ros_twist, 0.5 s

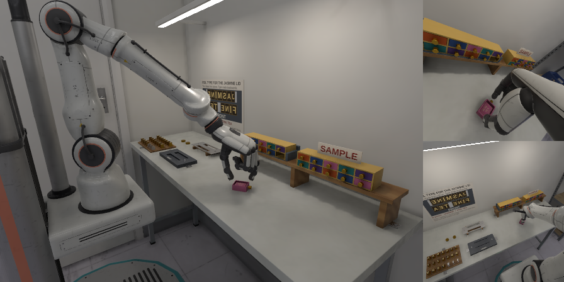R 469 -206 52, 5 2 -100, 72 -70 2, 30, tips 21 31 176, 21 103 178, 9 62 105, -14 57 94, -31 55 84. Base. Camera -42 -792 405, 53 80 -28, 82 -57 -4

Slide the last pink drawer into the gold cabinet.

twist: {linear: {x: 0.002, y: -0.004, z: 0.001}, angular: {x: 0.06, y: -0.04, z: 0.30}}
gripper: {position: 0.029}
thumb: {thumb_x: 0.000, thumb_y: 0.000, thumb_z: 0.000}
index: {index_x: 0.000, index_y: 0.000, index_z: 0.000}
middle: {middle_x: 0.000, middle_y: 0.000, middle_z: 0.000}
ring: {ring_x: 0.000, ring_y: 0.000, ring_z: 0.000}
little: {little_x: 0.000, little_y: 0.000, little_z: 0.000}
cmd_vel: {linear: {x: 0.000, y: 0.000}, angular: {z: 0.000}}
